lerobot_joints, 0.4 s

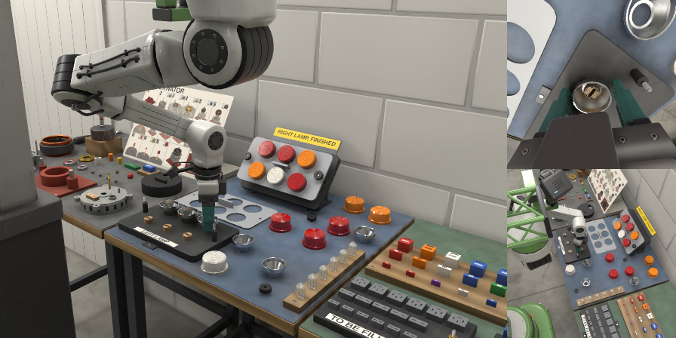R joints -101 78 121 102 -70 -63 35, 573 284 43, 0 0 -100, -70 -72 0, 62. Torso joints 521. Base. Camera -261 -526 613, 73 59 -35, 63 -78 2
{"j1.pos": -100.9, "j2.pos": 78.2, "j3.pos": 121.2, "j4.pos": 101.9, "j5.pos": -70.1, "j6.pos": -63.0, "j7.pos": 35.2, "grip.pos": 66, "t1.pos": 521.2, "forward.pos": 0.0, "left.pos": 0.0, "turn_left.pos": 0.0}

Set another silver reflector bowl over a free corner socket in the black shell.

{"j1.pos": -101.5, "j2.pos": 80.5, "j3.pos": 119.5, "j4.pos": 105.5, "j5.pos": -71.4, "j6.pos": -64.9, "j7.pos": 33.7, "grip.pos": 66, "t1.pos": 521.3, "forward.pos": 0.1, "left.pos": -0.1, "turn_left.pos": 0.0}
